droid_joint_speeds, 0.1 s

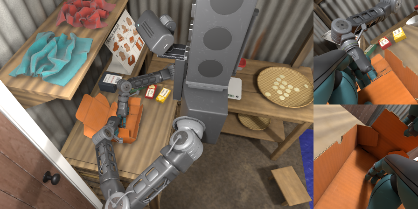R joints 18 30 -37 107 64 -77 -50, 419 -73 26, 1 1 -100, -1 100 1, 83, tips 15 -2 125, 21 96 125, 4 97 125, -12 97 121. L joints 61 53 -83 115 102 -38 -45, 414 43 120, 1 -27 -96, -4 96 -27, 29, tips 16 -16 107, 16 -78 107, 6 -43 74, -10 -40 66. Torso joints 746. Base. Camera 65 652 1216, 12 -59 -80, -98 -19 -2

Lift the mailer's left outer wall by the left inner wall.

[0.00, 0.00, 0.00, -0.01, 0.00, 0.00, 0.00, 0.29, 0.000, 0.000, 0.000, 0.000, 0.000, 0.000, 0.000, 0.000, 0.000, 0.000, 0.000, 0.000, -0.03, -0.23, -0.03, -0.11, -0.16, 0.09, 0.15, 0.69, 0.000, 0.000, 0.000, 0.000, 0.000, 0.000, 0.000, 0.000, 0.000, 0.000, 0.000, 0.000, 0.002, 0.000, 0.000, 0.00]
